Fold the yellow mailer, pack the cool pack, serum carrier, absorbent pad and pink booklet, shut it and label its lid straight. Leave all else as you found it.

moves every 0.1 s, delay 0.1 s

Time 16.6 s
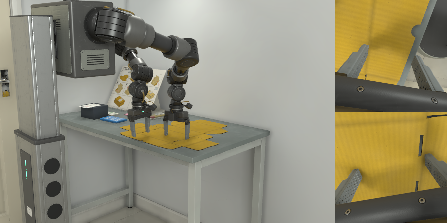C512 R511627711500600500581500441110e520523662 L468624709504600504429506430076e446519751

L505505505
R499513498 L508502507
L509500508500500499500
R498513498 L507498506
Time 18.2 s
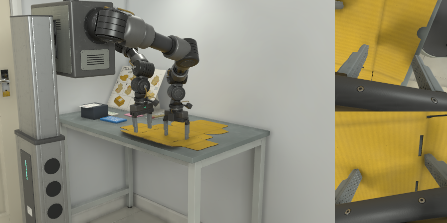C512 R511627711500600501581500441110e521523662 L470619711504600504429505430076e446515753

L499519499
L503510503
L506504505
L507500506
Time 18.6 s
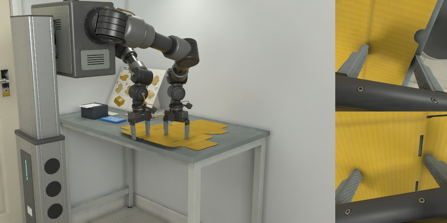C512 R511627711500600501581500441110e521523662 L469627710504600504429506430076e445521751

L507493506
L507486506500500500495
L509479508498500498500
L511475510496500496487e492479519
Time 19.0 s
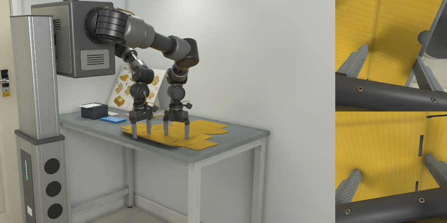C512 R511627711501600501581500441110e521523662 L470624711504600504428505430077e445519752

L515474514494500494500e488478523
L519478518494500493490e485481524
R498513498 L520484520495500494500e484485523
R499513498 L522490522496500495491
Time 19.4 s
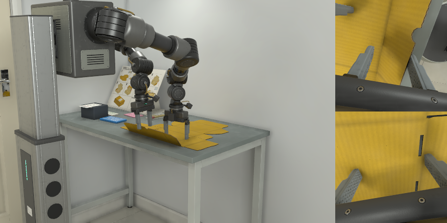C512 R511627712501600501581500441110e521523662 L474615714510599496428505430056e440511760

L523497522
R500513499 L523503522
L522508521
L519511518
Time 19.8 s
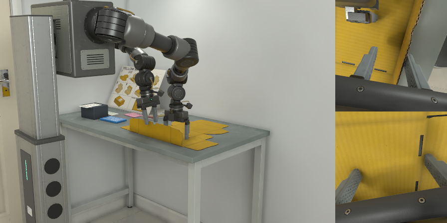C512 R511627712500600501581500441110e520523662 L482612722515599492429505430047e437509765

L513510512
hold
hold
hold
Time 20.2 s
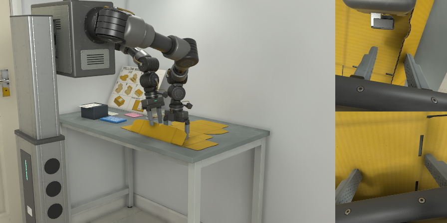C512 R511627712500600500581500441110e520523662 L486615726515599492429505430047e437511764

L485497505502500497500
L469492509504500495505e480491522
L458492516506500494500e474489527
L456498520507500494500e474495523
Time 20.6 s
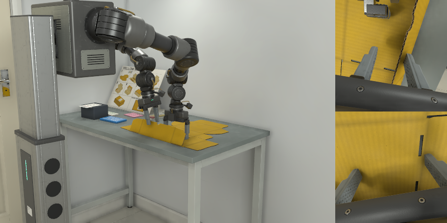C512 R511627712500600500581500441110e520523663 L480613727518598495429510430047e434509768

L457507523508499496496e475502520
L462515525508499499493e476512516
L475516528507499500500e479512513
L491511529505499500500e484506510
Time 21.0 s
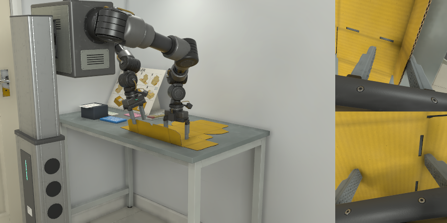C512 R511627712500600500580500441110e520523662 L463614735524597506430521431046e423510776

L514503521e499498501
L533497510501500501500e513496492
L542494493e527496481
L539496479e532498476
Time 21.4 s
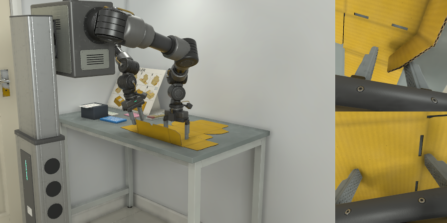C512 R511627712500600500580500441110e520523662 L465616743524597510431524432045e421511777

L528502469
L518508465
L507512468
L502513474
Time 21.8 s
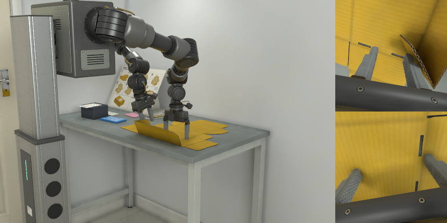C512 R511627712500600500580500441110e520523662 L476616732523597510431524432045e433512768

L499510485
L500504497
L502495517
L501488534
